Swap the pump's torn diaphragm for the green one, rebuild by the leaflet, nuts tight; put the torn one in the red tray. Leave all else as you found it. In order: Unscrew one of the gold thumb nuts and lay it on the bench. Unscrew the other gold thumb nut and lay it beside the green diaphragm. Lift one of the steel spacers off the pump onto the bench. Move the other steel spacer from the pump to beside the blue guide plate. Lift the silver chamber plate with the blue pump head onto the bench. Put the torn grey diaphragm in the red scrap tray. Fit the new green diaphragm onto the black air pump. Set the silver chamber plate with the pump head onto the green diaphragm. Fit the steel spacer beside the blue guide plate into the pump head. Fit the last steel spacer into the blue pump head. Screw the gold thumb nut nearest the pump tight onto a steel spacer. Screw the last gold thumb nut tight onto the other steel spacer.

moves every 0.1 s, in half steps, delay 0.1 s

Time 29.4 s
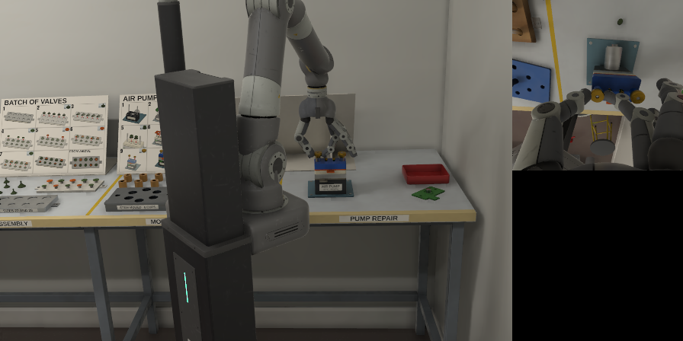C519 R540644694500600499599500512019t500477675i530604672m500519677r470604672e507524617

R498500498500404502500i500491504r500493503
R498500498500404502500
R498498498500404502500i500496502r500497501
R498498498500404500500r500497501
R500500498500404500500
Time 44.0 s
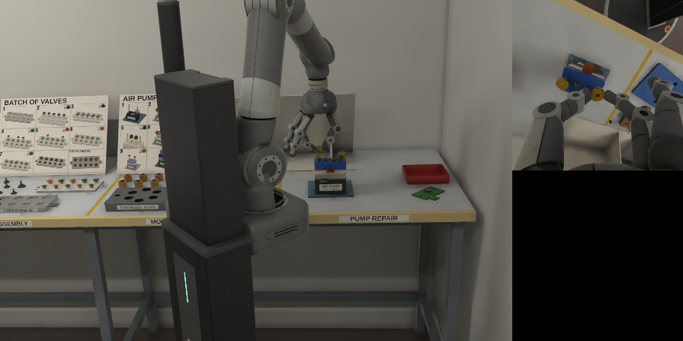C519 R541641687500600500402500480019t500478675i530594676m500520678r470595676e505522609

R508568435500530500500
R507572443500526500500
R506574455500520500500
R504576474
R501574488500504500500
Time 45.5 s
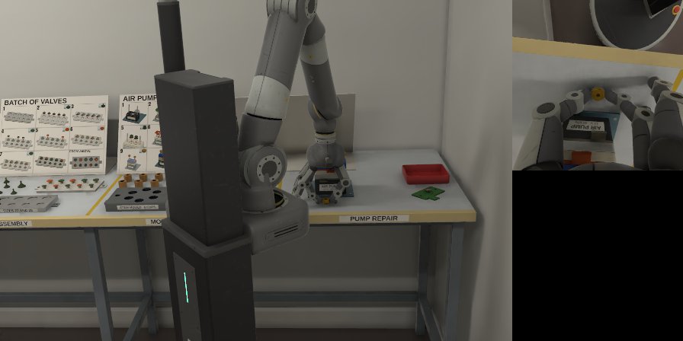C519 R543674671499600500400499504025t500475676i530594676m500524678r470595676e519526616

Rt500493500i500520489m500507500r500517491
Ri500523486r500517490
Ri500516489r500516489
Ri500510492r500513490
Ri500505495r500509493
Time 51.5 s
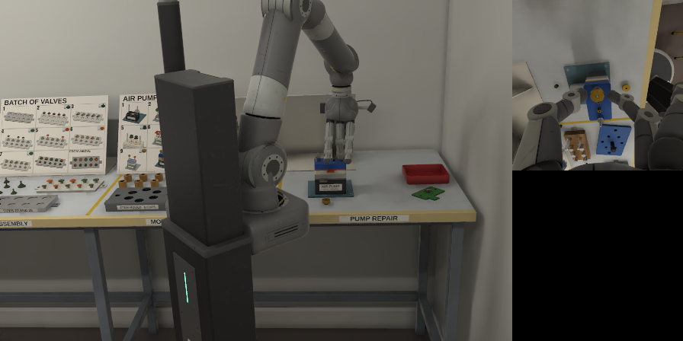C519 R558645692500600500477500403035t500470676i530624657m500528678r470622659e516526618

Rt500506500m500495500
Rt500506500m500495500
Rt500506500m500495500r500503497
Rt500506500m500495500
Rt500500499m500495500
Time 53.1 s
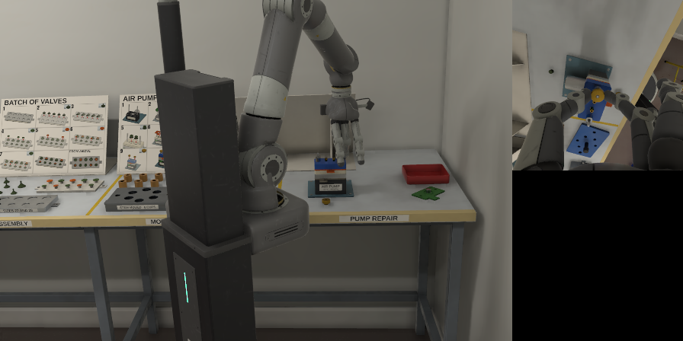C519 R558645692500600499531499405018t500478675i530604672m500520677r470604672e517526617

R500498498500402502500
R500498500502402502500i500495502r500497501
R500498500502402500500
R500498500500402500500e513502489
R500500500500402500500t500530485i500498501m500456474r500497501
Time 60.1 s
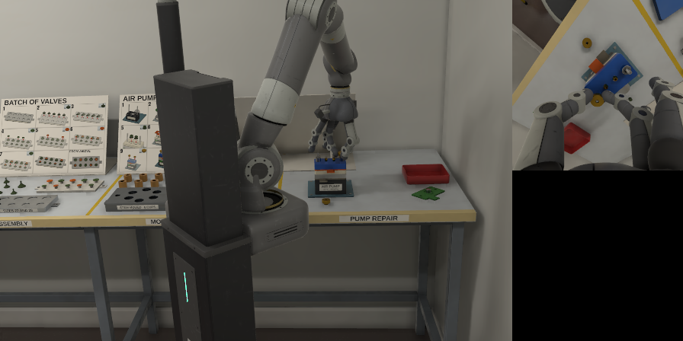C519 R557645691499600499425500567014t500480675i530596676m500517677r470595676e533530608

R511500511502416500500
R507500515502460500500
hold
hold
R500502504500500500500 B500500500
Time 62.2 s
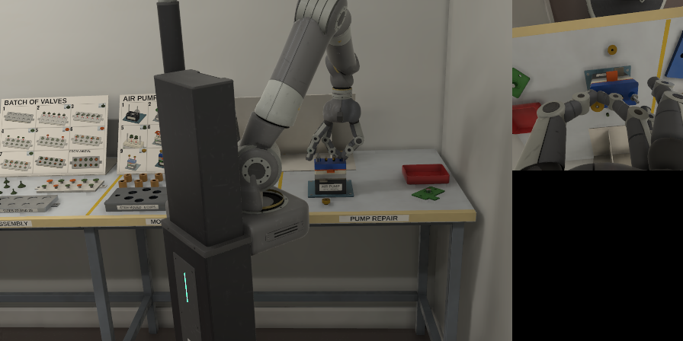C519 R557645688498600498404499527000t500488672i530596676m500506673r470596676e535530606

R509496533502570496500t500478503i500522486m500525505r500521487
R513496531502594496500t500477504i500518487m500528506r500517488
R510498517502604498500t500483503i500512491m500519503r500513490
R500498500502604500500t500494501m500506501r500508493
R498498498500604500500t500500501m500498500
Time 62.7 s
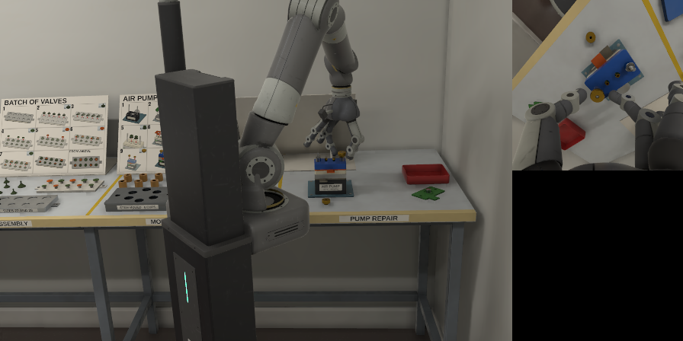C519 R558645692500600500450500586046t500465676i530623658m500534679r470622659e529529611

R500502500500604500500t500503500r500501499
R500500500500604500500t500503500m500496500
R500498498500602500500e486496505
R500500500500602500500t500502500r500504497
R500502500500602500500
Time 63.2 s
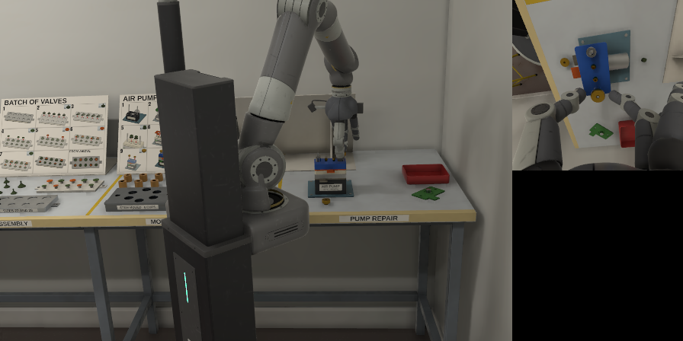C519 R558645692500600499545501589039t500467676i530625657m500530679r470623659e524527613

R500500500500602498500t500502500m500499499r500501499
R500498500500602498500t500501500
R500498500500600500500
R500500500500598500500
R500500500500598500500
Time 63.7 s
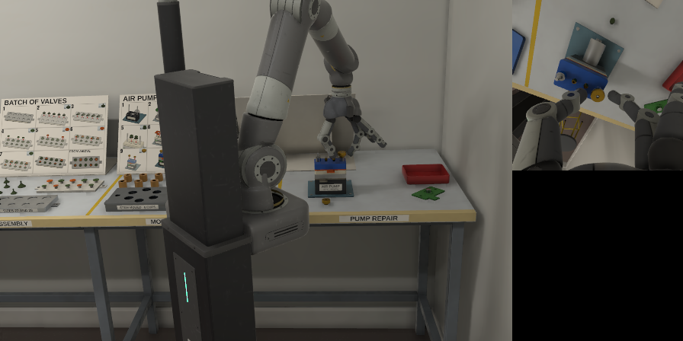C519 R558645692500600499599500512036t500469676i530625657m500529678r470625657e520527616

R500500500500598500500
R500500498500598498500
R500500498500596498500
R498500500500596500500t500504500m500497500e496500500
R500500500500598500500t500505500m500496500
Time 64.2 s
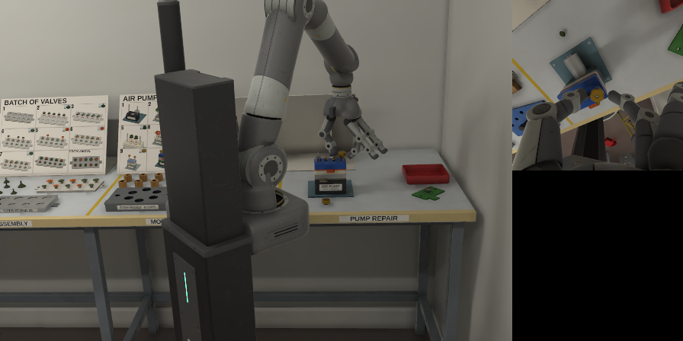C519 R558645692500600500568500427036t500469676i530625657m500529678r470624657e518526617

R502500500500598500500t500505500m500496500
R500500500500596500500t500505500m500496500
R500500500500596498500t500505500m500496500
R500500500500562498500t500502500m500496500
R500500500500506500500t500499500m500496500
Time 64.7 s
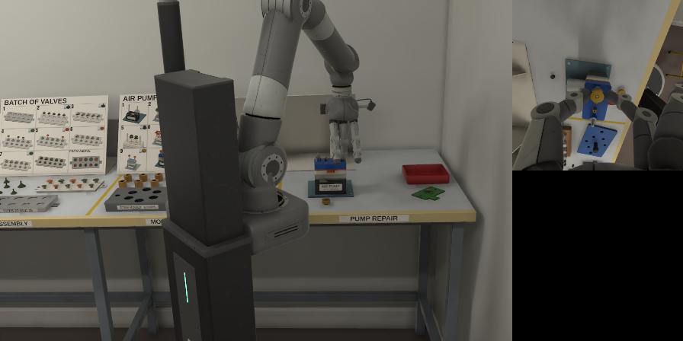C519 R558645692500600500485500401024t500475676i530625657m500523678r470624657e516526618

R502500498500456500500t500501500m500499500
R500500500500422500500t500511496i500498502m500486495r500497502
R498500500500404500500t500521492i500494505m500473488r500494505
R500500500500402500500t500525489i500491508m500465482r500493506
R500498500500402502500i500492507m500466483r500492506
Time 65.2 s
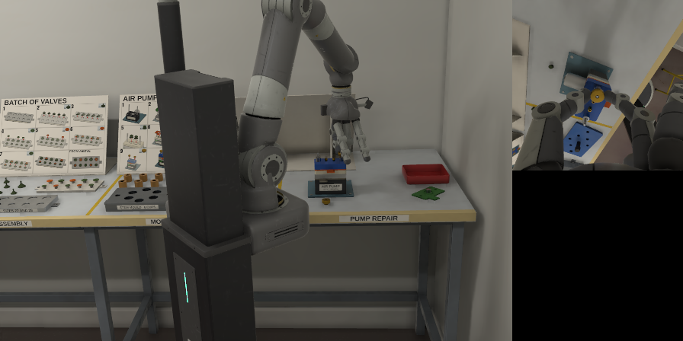C519 R558645692500600500541500409019t500477675i530621661m500520677r470620660e517526617

R500498500500402502500t500524490i500492506m500466483r500492506e515502493
R500498498500402500500i500492505r500492506
R500498498500402500500r500492505
R500498498500402500500i500499500r500492505
R497500490498402502500r500492505
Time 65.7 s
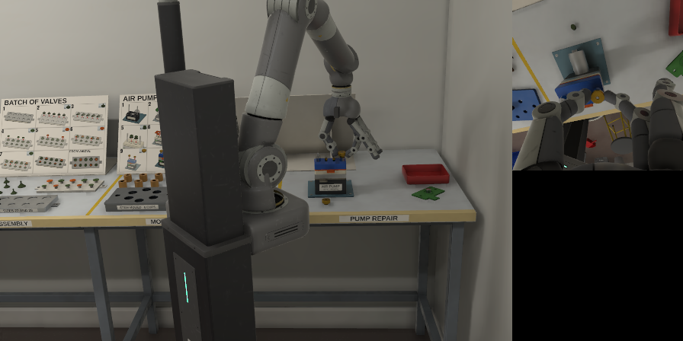C519 R559644694500600500598500480018t500478675i530604673m500519677r470608670e520527616

R497500484498400500500t500523489m500467483r500492505
R501502486498400500500e513500489
R503500486498400500500e517502486
R505500486498400502500
R507500487498398500500
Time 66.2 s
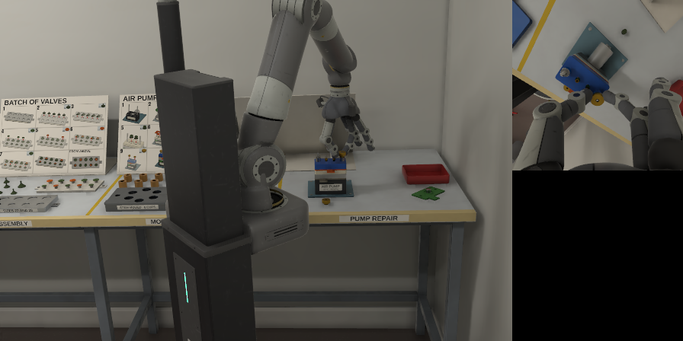C519 R557645694500600500572500569016t500479675i530602674m500518677r470599675e524527614

R509500489500398500500
R511500491500398500500
R513500493498398500500
R514500497500398500500
R514500499500398500500e529508487
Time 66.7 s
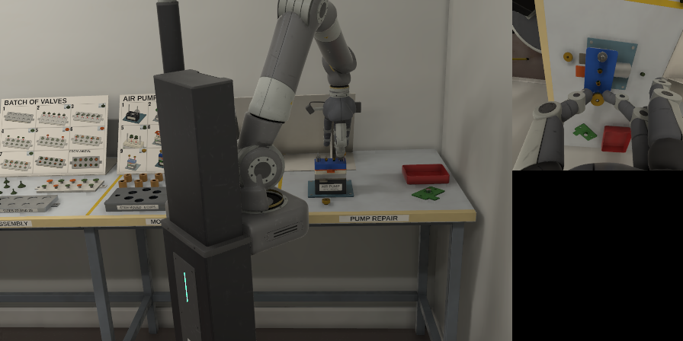C519 R556645692499600499482500598016t500479675i530602674m500518677r470599675e527528611

R512500501500398498500e533510487
R512500505500398498500
R511500507502396500500
R509500509502406500500t500516494i500504498m500476490
R507500511502458498500t500505499i500501499m500493498
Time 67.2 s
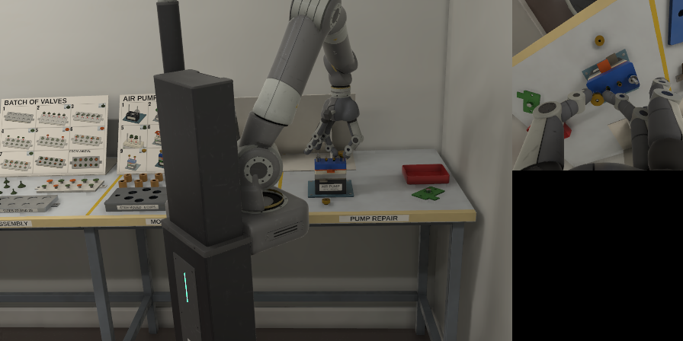C519 R558645691499600499409499541016t500479675i530602674m500518677r470599675e535530607

R503500512500518498500t500499500i500499500m500501500
R503500512500566498500t500498500i500499501m500501500
R503500510500594498500t500497499m500502499
R500500504500604500500t500497499i500502499m500503499r500502499
R500500500500604500500t500494500i500511493m500506500r500513492
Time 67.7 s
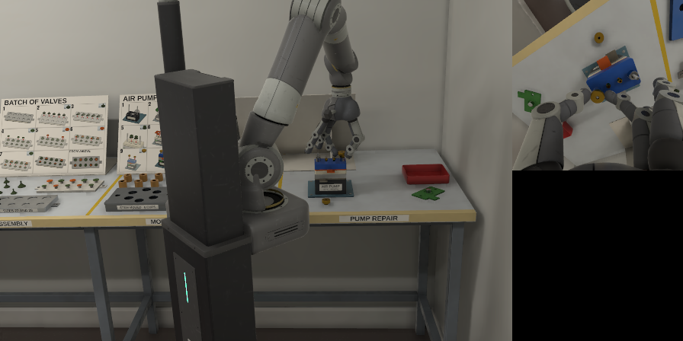C519 R558644692500600499433501574024t500475675i530603674m500522677r470599675e530529610

R502500498500602500500t500493500i500511492r500515491
R502498500500602498500t500496501i500509493m500504501r500514491
R500500500500602498500i500512490r500511492e484496505
R500500500500602500500i500514489
R500500498500602500500r500505495
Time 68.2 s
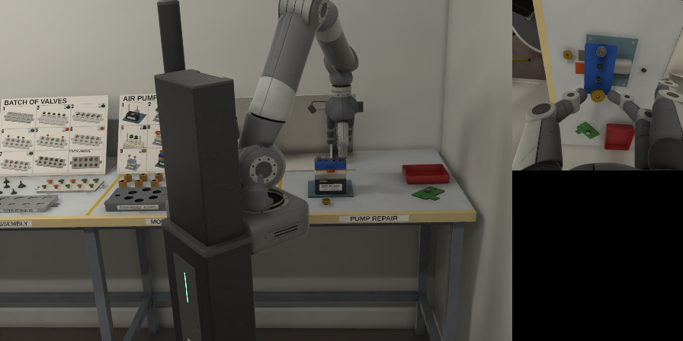C519 R558645692500600499525501597036t500469676i530613666m500528678r470618663e525528613

R500498500500602500500i500508493r500505495
R498500500500602500500i500504496r500505496
R500500500500600498500r500508493
R500500500500598498500i500504496r500505496
R500500500500596500500r500504496
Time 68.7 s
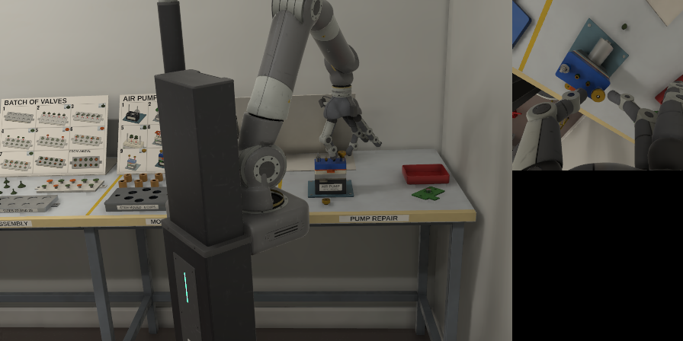C519 R558644692500600499594500534036t500469676i530621661m500528678r470623659e521527615

R500500500500596500500r500501499
R500500500500598498500
R498500500500598498500
R500500500500596500500
R502500500500596500500t500503500i500504497m500498500e496500500
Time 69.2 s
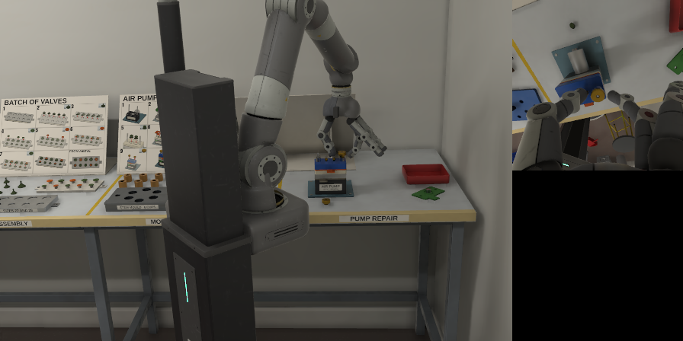C519 R558645692500600499583500444036t500469676i530621660m500528678r470625657e518526617

R500500500500598498500t500505500m500496500
R500498500500598498500t500505500m500496500
R500498500500596500500t500505500m500496500
R500500500500596500500t500505500m500496500
R500502500500578500500t500505500m500496500
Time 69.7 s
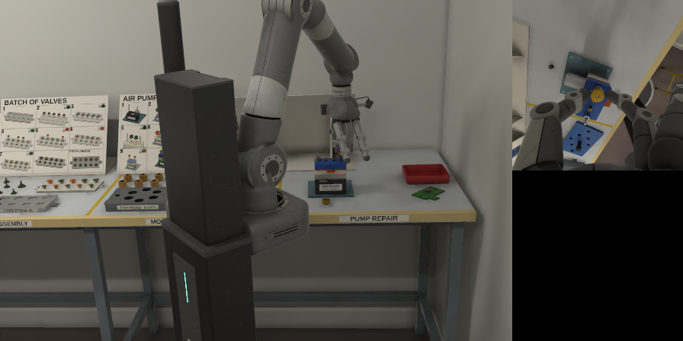C519 R558644692499600499504499400026t500475676i530624657m500524678r470625657e516526618

R500500500500540500500t500499500m500496500
R502500498t500504498i500499501m500495498r500499501
Rt500514495i500495504m500481493r500496504
Rt500523491i500493506m500469486r500493506
R500500500500492500500t500531485i500492506m500458476r500491507
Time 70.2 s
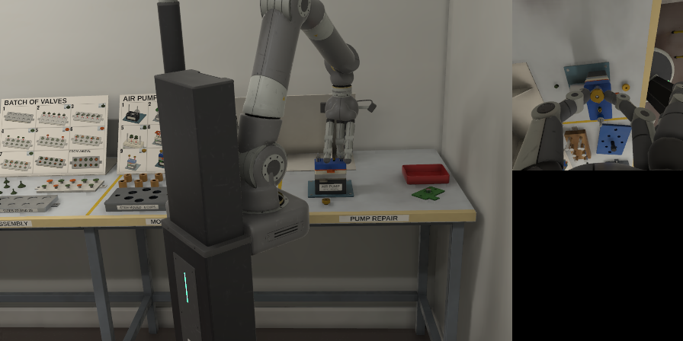C519 R558645692499600500477499403020t500477676i530622660m500520677r470623659e516526618

R500498500500478500500t500532484i500492506m500456474r500491507
R500498500500456500500t500533483i500492506m500455473r500494504
R500498498500426500500i500492505r500497502
R500498498500408500500t500532484i500492505
R500498498502404500500i500492505
